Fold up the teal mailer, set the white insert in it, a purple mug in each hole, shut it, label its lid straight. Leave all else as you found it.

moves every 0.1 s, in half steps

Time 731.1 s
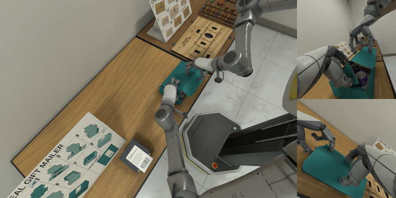C566 R558666358491599507422489562053t513516634i526585636m507586635r489543571e620611418 L534674341536577552505554416055t513485634i526413636m507414635r489457570e528619215

R513518491525500531500i500495500m500495500e497530472
R508516497525500531500t501504500i500495500m500494500e493524476
R504516499525502531500i500500499m500495500e493524473 Li500499500m500498500
R502516499525502531500t501503500i500501500e508534470
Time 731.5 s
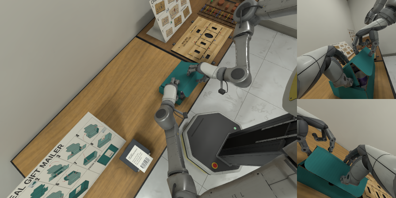C566 R558669358469592525429460557045t513519634i526581635m507580636r489543571e619617412 L534674341536578552505554416055t513485634i526414636m507413635r489457570e528619215

R500514500525500531500t500505500i500496500m500498499e528546467 Lt500501500i500498500r500500502
R503516500525500531500t500506499m500498499r500500499e540552467
R506516498523500528500t500506499i499494499m500497499r500501498e538546468 Lr500500501
R508516497518500522500t500506499i499496499m500496499r500501497e533538471
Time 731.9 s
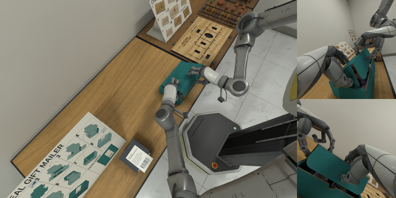C566 R558671358451578540440437549037t514524633i525577635m507578635r489544569e626627405 L534673341536578552504554416057t513486634i526412636m507413635r489457572e528619215

R505516497512500516500t500504500e528528477
R505518497507500510500t500504500r500500498e524522483
R508516497503500505500t499504500i500497500r500500498e522518487
R508516497t500505499i500496500m500497500r500500498e519514489
